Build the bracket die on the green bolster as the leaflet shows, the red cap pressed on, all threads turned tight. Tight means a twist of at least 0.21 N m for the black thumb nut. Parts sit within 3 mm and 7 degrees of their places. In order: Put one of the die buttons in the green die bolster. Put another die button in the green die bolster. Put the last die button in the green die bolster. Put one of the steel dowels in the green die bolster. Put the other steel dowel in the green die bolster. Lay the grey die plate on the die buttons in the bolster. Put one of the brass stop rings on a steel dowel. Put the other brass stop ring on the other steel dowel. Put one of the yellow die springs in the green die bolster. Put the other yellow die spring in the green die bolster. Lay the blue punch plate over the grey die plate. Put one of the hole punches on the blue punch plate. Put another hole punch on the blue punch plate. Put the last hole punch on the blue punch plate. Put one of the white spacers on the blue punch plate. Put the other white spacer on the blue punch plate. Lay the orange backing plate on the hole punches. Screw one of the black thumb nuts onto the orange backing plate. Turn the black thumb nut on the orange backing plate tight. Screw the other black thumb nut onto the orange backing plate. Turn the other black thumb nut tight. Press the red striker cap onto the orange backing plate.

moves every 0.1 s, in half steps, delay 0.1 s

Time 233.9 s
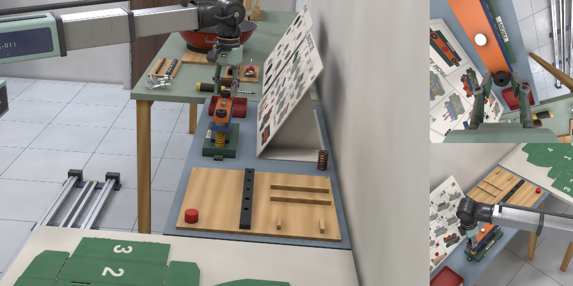C523 R515638671500600500407500536039e492583661

R500500500500344500500
R500500500499344502500
R500500500499344502500
R500500500499342502500
R500500500500342500500
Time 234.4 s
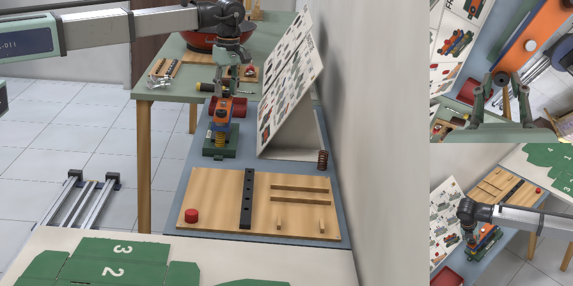C523 R515638671500600499423500436039e492583661

R500500500500342500500
R500500500500344500500
R500500500499344502500
R500500500499344502500
R500500500499344502500
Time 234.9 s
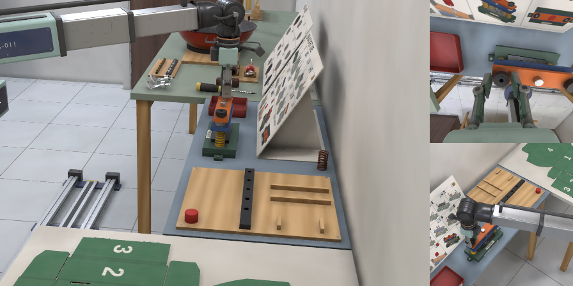C523 R515638671500600499517499402039e492583661

R500500500499342502500
R500500500499342502500
R500500500500342500500
R500500500502344501500
R500500500502344501500
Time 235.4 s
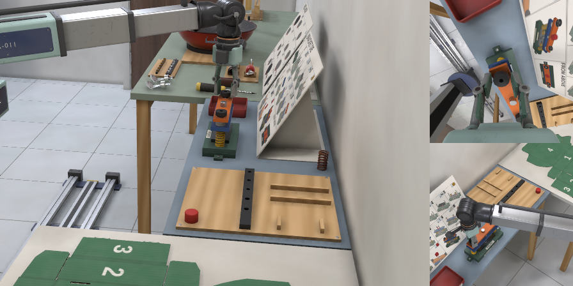C523 R515638671500600499594500467039e492583662

R500500500499344502500
R500500500499342502500
R499500502500342500500
R500500500500342500500
R500500500500344500500
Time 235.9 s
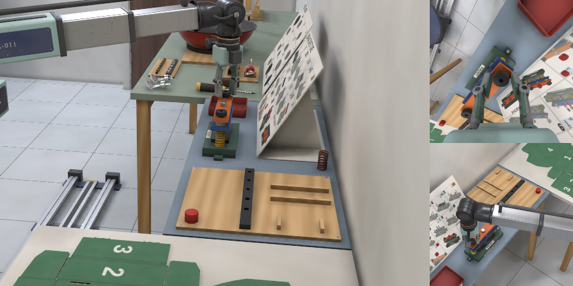C523 R515638671500600499575500566039e492583661

R500500500500368500483
R500500500500414500500
hold
hold
hold
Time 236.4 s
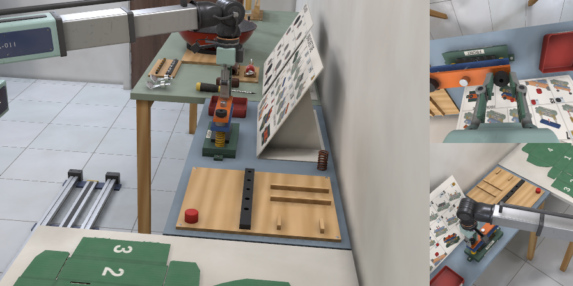C523 R515638671500600499516500599031e492583661

hold
R500500500500524500500
R500500500500570500500
R500500500500614500500
R500500500500640500500
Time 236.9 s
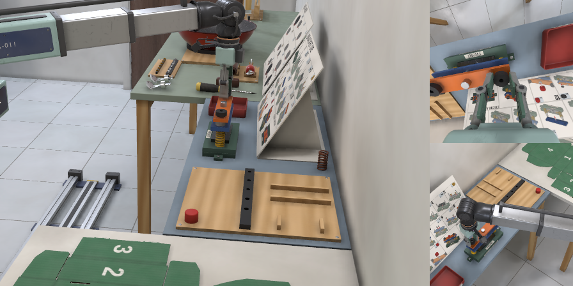C523 R515638671500600499533501594031e492583661

R500500500500650500500
R500500500500654500500
R500500500501656498500
R500500500501658498500
R500500500499658497500
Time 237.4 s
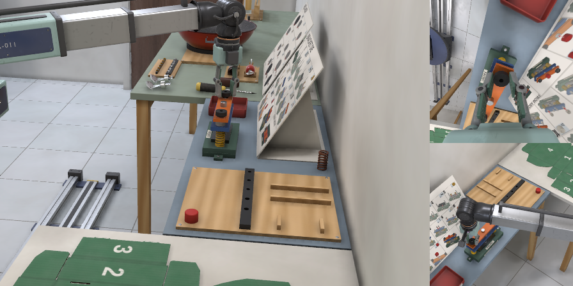C523 R515638671500600500598500522031e492583661

R500500500499658497500
R500500500499658497500
R500500500499658497500
R500500500499656497500
R500500500498656499500
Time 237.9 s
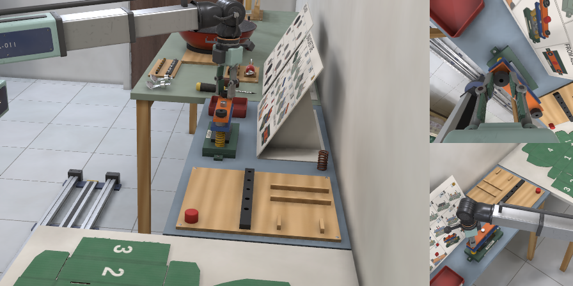C523 R515638671500600500566500425031e492583661

R500500500498656499500
R500500500498658499500
R500500500498658499500
R500500500498658499500
R500500500498656499500
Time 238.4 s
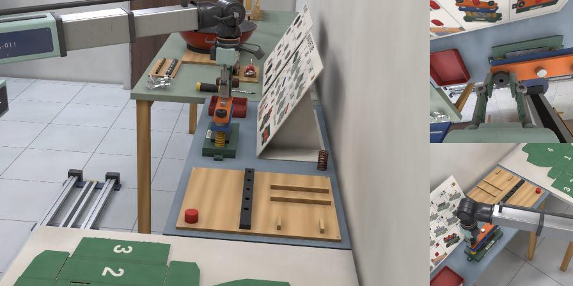C523 R515638671500600500468500405031e492583661

R500500500498656499500
R500500500498656499500
R500500500500658500500
R500500500501658498500
R500500500501658498500
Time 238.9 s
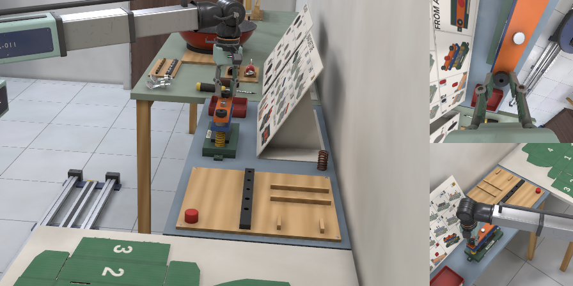C523 R515638671500600499402500481031e492583661

R500500500501658498500
R500500500499658497500
R500500500499632497500
R500500500498586499500
hold
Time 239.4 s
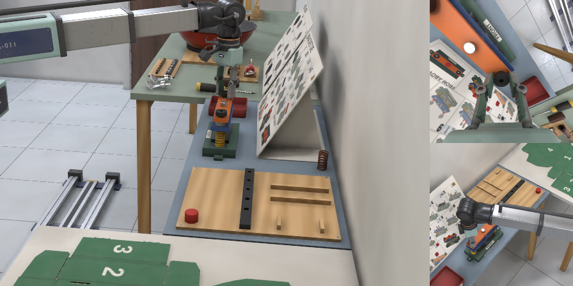C523 R515638671500600500432500573031e492583661

R500500500498516499500
hold
hold
hold
R500500500498500499510
R500500500498500499508
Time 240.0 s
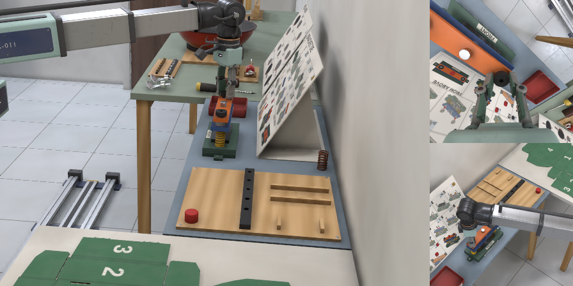C523 R515638671500600500441500581031e492583661

hold
hold
R500500500500474500500
R500500500500430500500
R500500500500386500500
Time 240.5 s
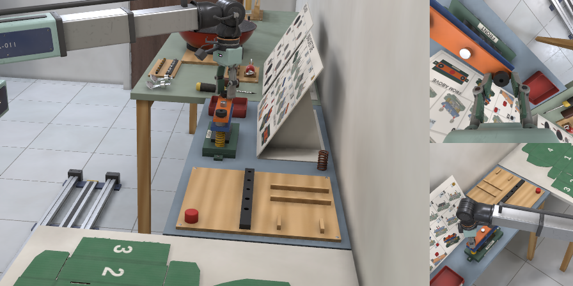C523 R515638671500600499436501577039e492583661

R500500500500360500500
R500500500500350500500
R500500500499346502500
R500500500499344502500
R500500500499342502500
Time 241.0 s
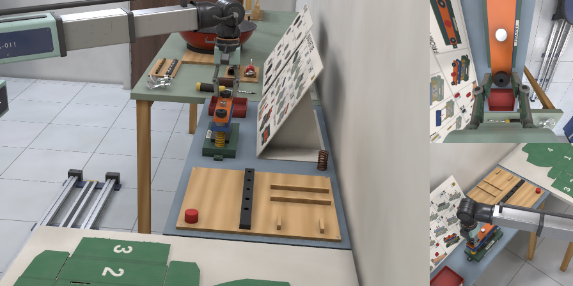C523 R515638671500600499400500495039e492583661

R500500500501342503500
R500500500501342503500
R500500500502344501500
R500500500500344500500
R500500500500344500500
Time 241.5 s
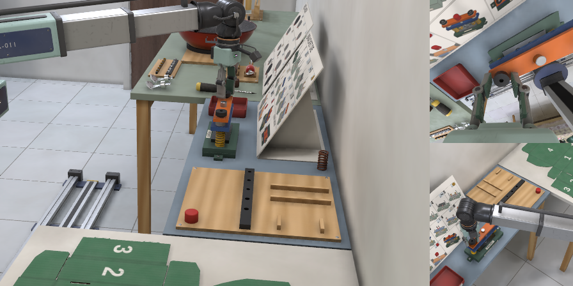C523 R515638671500600500456500410039e492583661

R500500500500342500500
R500500500499342502500
R500500500499342502500
R500500500499344502500
R500500500500344500500
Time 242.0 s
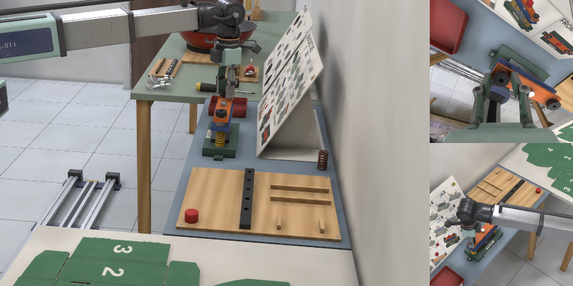C523 R515638671500600499557499418039e492583661

R500500500500344500500
R500500500500344500500
R500500500499342502500
R500500500499342502500
R500500500499342502500
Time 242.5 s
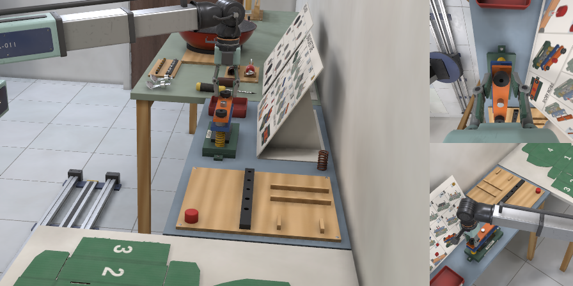C523 R515638671500600499600500509039e492583661

R500500500500344500500
R500500500502344501500
R500500500502344501500
R500500500499368502483
R500500500500412500500
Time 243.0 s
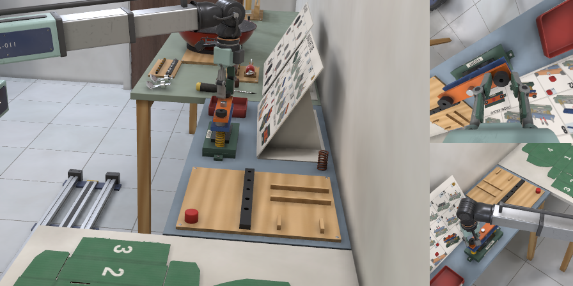C523 R515638671500600500542500591039e492583661

hold
hold
hold
hold
R500500500500526500500
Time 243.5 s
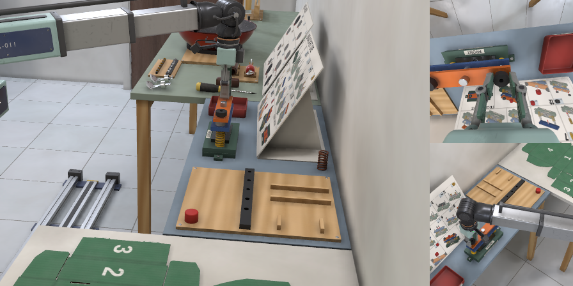C523 R515638671500600499515501599031e492583661

R500500500500570500500
R500500500500614500500
R500500500500640500500
R500500500500652500500
R500500500501656498500
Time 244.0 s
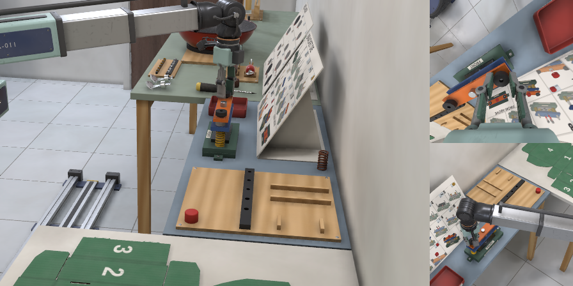C523 R515638671500600499566501575031e492583661

R500500500499656497500
R500500500499656497500
R500500500499656497500
R500500500501658498500
R500500500501658498500
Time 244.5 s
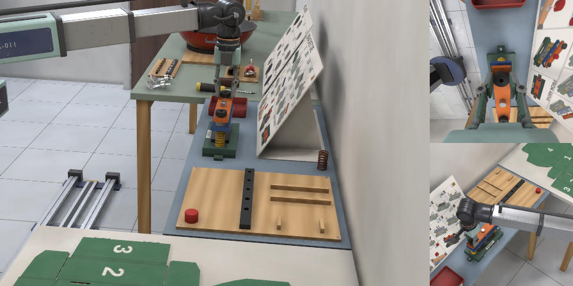C523 R515638671500600499598500480031e492583661

R500500500501658498500
R500500500499658497500
R500500500498658499500
R500500500498656499500
R500500500498656499500
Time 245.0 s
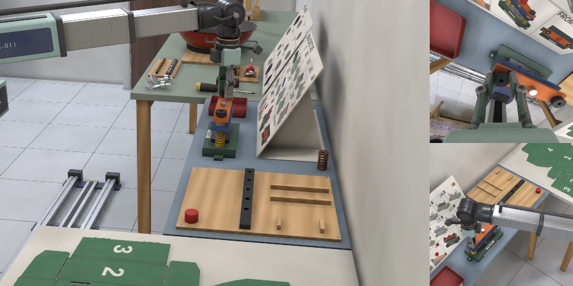C523 R515638671500600500530500405031e492583661

R500500500498656499500
R500500500498658499500
R500500500498658499500
R500500500498658499500
R500500500500656500500
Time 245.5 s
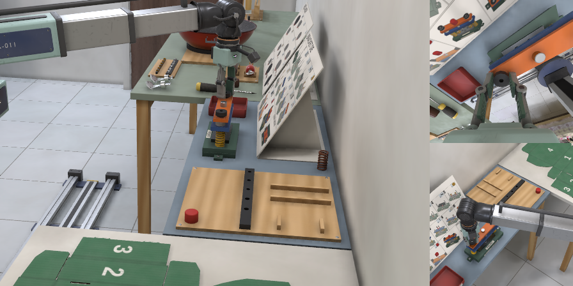C523 R515638671500600500432500427031e492583661

R500500500500656500500
R500500500500658500500
R500500500500658500500
R500500500501658498500
R500500500499656497500
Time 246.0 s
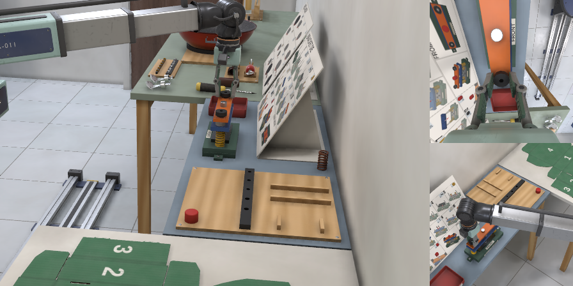C523 R515639671500600500403500524031e492583661

R500500500499632497500
R500500500498586499500
R500500500498544499500
hold
hold
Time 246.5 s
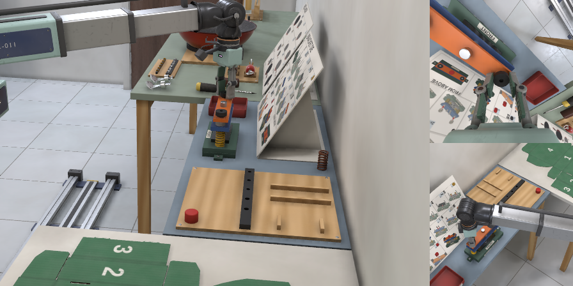C523 R515639671500600500440500580031e492583661

hold
hold
R500500500498500499510
R500500500500500500508
hold
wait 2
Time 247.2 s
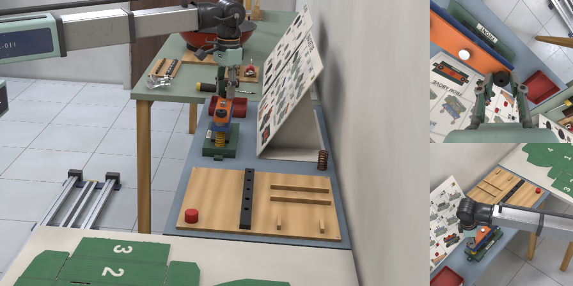C523 R515639671499600500441500581039e492583661

hold
R500500500498474499500
R500500500500430500500
R500500500500386500500
R500500500500360500500
R500500500500348500500
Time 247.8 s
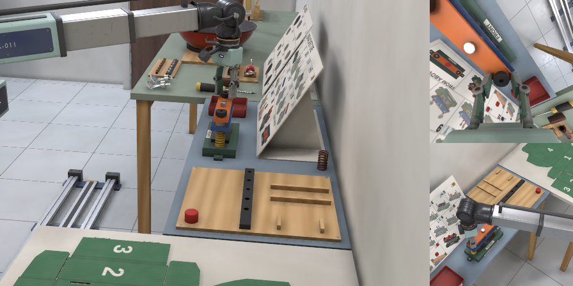C523 R515639671500600499421500561039e492583661

R500500500500346500500
R500500500500344500500
R500500500499344502500
R500500500499342502500
R500500500499342502500
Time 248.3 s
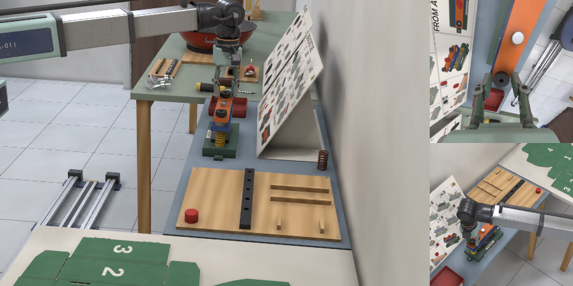C523 R515639671500600499407500464039e492583661

R500500500499342502500
R500500500500344500500
R500500500502344501500
R500500500501344503500
R500500500499344502500
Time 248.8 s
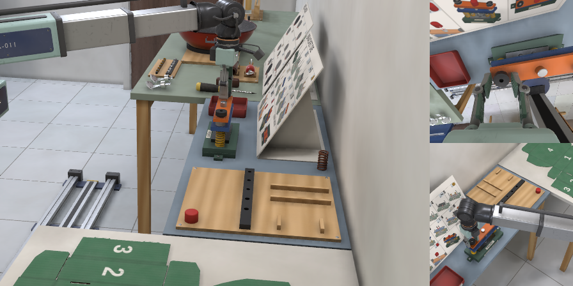C523 R515639671500600499486499401039e492583661

R502500501499342502500
R500500500500342500500
R500500500500342500500
R500500500500344500500
R500498500500344500500
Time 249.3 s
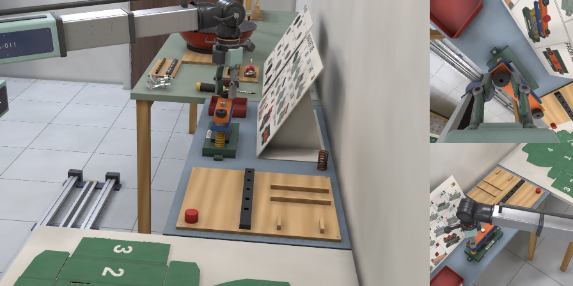C523 R515639671500600499580500439039e492583661

R500500500499344502500
R500500500499342502500
R500500500499342502500
R500500500500342500500
R500500500500344500500
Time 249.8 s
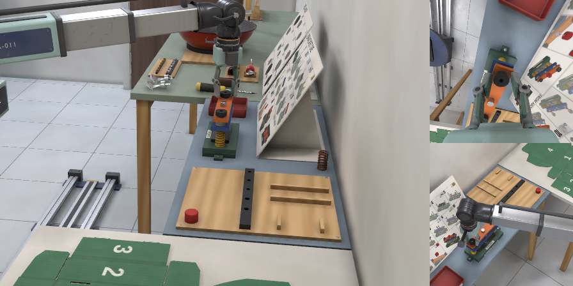C523 R515639671500600499592500539039e492583661

R500500500500344500500
R500500500499368502483
R500500500499414502500
R500500500500456500500
hold
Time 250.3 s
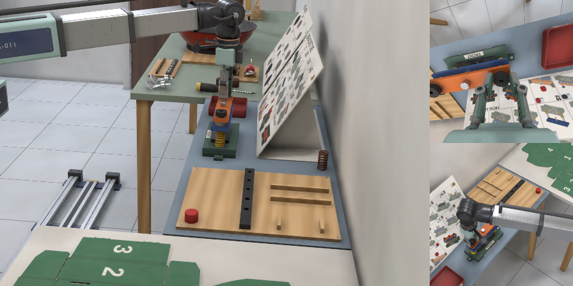C523 R515639671500600499522501598031e492583662

R500500500500520500500
R500500500500570500500
R500500500500614500500
R500500500500642500500
R500500500501652498500
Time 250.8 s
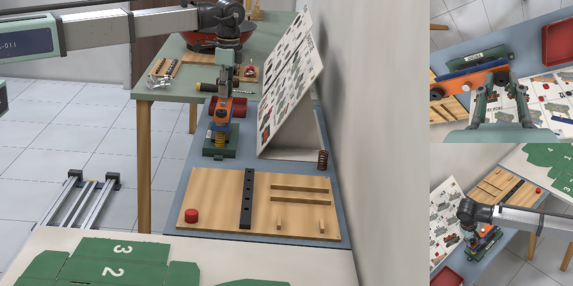C523 R515639671500600499542501591030e492583662

R500500500501656498500
R500500500501656498500
R500500500501656498500
R500500500501656498500
R500500500501656498500
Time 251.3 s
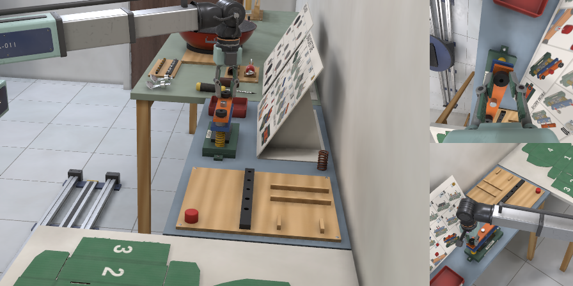C523 R515639671500600499599500511030e492583661

R500500500501658498500
R500500500498658499500
R500500500498658499500
R500500500498656499500
R500500500499656497500
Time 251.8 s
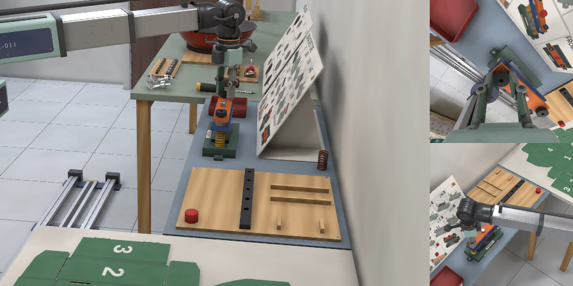C523 R515639671500600500558500419030e492583661

R500500500499658497500
R500500500499640497500
R500500500500610500500
R500500500500582500500
R500500500500564500500
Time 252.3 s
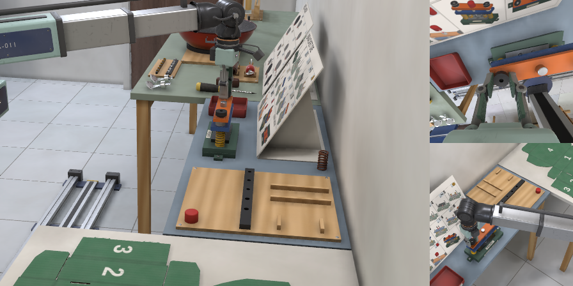C523 R515639671500600499465500406030e492584661

R500500500500556500500
R500500500500552500500
R500500500500550500500
R500500500500550500500
R500500500500552500500
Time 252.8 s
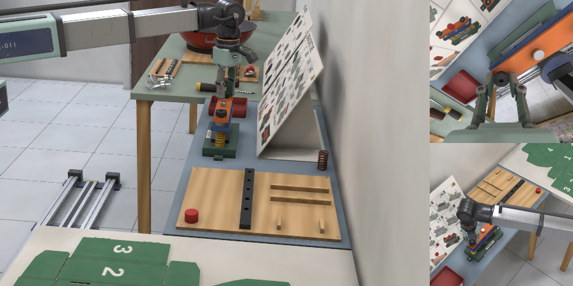C523 R515639671500600499431500427030e492584661

R500500500500552500500
R500500500500552500500
R500500500500550500500
R500500500500550500500
R500500500500552500500
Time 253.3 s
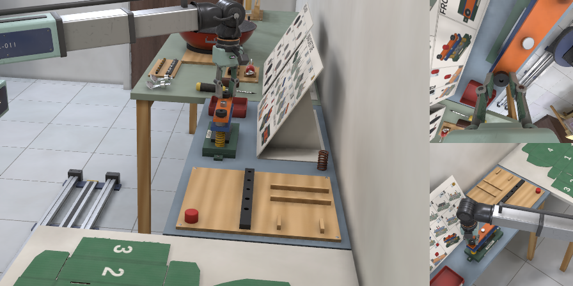C523 R515639671500600500411500455030e492584661

R500500500500552500500
R500500500500552500490
R500500500500552500500
R500500500500552500500
R500500500500548500500
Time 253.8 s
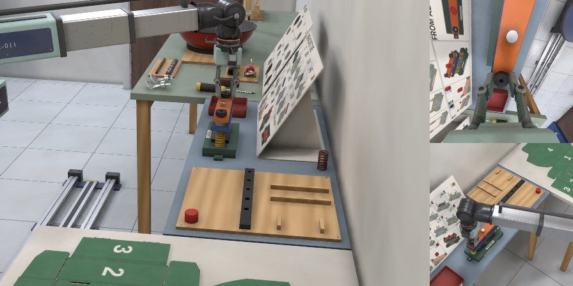C523 R515639671500600500401500488029e492584661

R499500502498544499500
R500500500500488500500
hold
hold
hold
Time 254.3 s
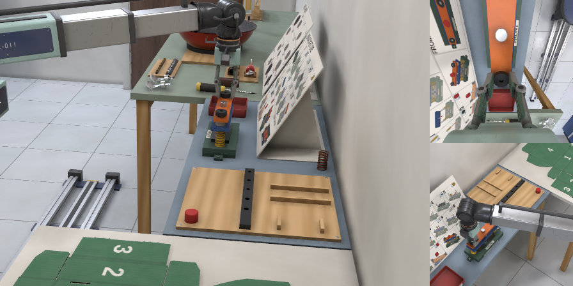C523 R515639671500600499400500502029e492584661

hold
R500500500500496500510
hold
hold
hold
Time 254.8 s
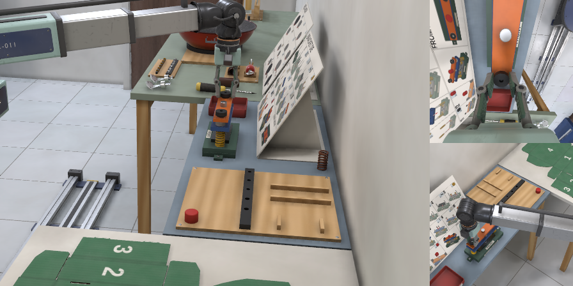C523 R515639671500600499400500497036e492584661

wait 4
R500502500
hold
hold
hold
R500486500
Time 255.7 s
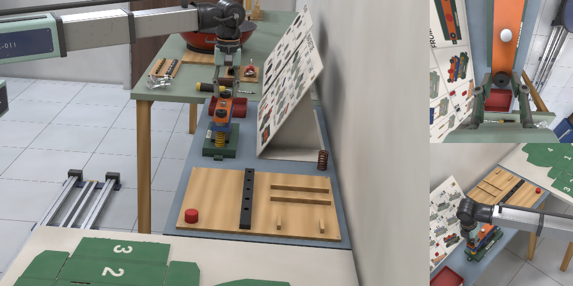C523 R515639671500600499400500496039e492584661

R500470500
R500442500
R499422497
R497424482500498500500
R494440461500494500504
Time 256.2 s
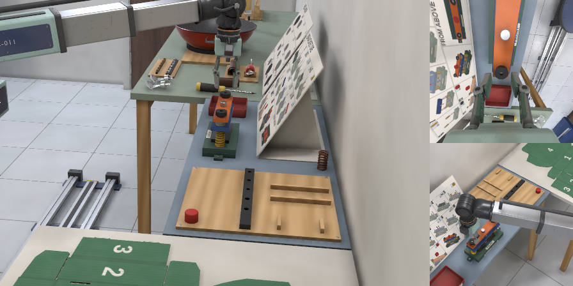C523 R515630670500600499400500496039e492578661

R489464427500488500500
R484480396500484500500
R481492371500478500500
R477498359500472500500
R477502354500468500500
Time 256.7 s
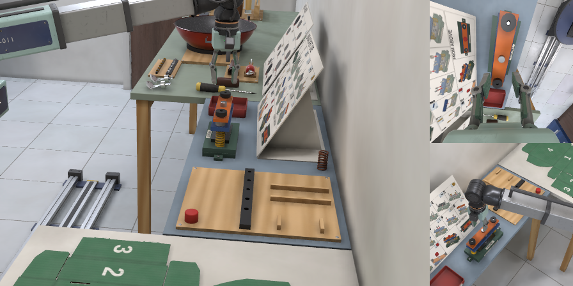C523 R512624654500600500401500487043e490571649

R476504352500464500500
R476506352500462500500
R476506352500460500500
R476508352499460502500
R476510352499458502500
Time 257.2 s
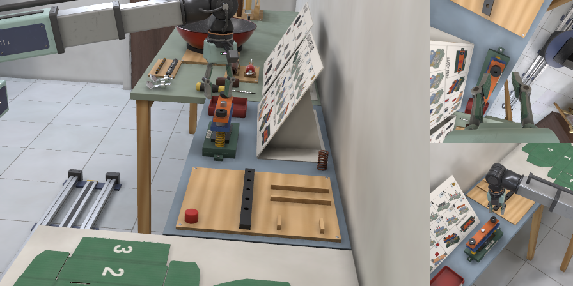C523 R508625625500600500407500463043e484572623

R476512352497456501500
R476514352498456499500
R475516353498456499500
R475518353500456500500
R475522353500456500500
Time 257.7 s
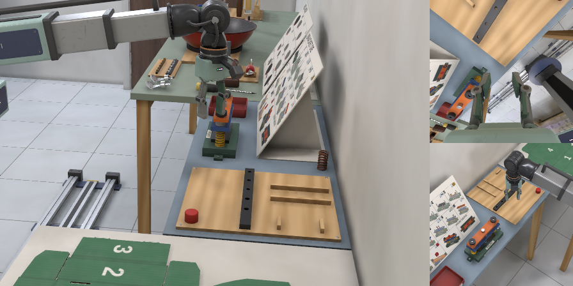C523 R504627596500600500422500437043e479574598

R477524354500456500500
R477528354500458500500
R477532354498460499500
R478538357498462499500
R477546359498464499500
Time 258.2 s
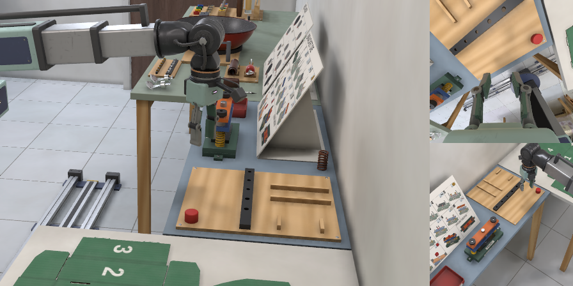C523 R499632567500600501443501418043e475578573

R478558364499466502500
R480570372499470502500
R485586399499476502500
R489596427498482499500
R493586458498488499500
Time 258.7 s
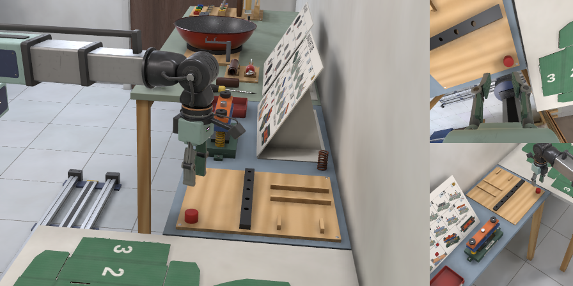C523 R496645542500600501461500408043e472588551

R495568481
R497540493
hold
hold
hold
